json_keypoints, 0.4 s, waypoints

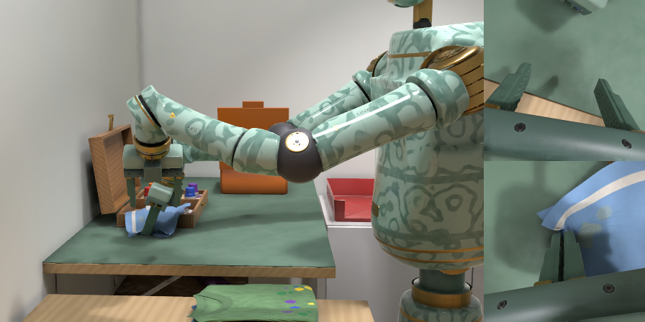R 647 -92 16, 36 -14 -92, -9 -99 11, 2. L 612 74 119, 3 -46 -89, -100 -5 0, 77. Base. Camera 475 1378 399, -3 -99 -15, -100 3 0
{"right": {"points": [604.1, -75.7, 127.0, 648.4, -81.0, 15.1, 646.5, -103.1, 17.6]}, "left": {"points": [608.8, 128.7, 226.2, 563.7, 71.3, 119.3, 660.6, 76.6, 119.6]}, "base": [0.0, 0.0, 0.000]}

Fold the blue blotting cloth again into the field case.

{"right": {"points": [602.1, -101.4, 171.7, 646.6, -100.6, 59.7, 644.6, -124.1, 61.2]}, "left": {"points": [609.6, 128.3, 225.8, 564.4, 71.0, 118.9, 661.3, 76.3, 119.2]}, "base": [0.0, -0.1, 0.000]}
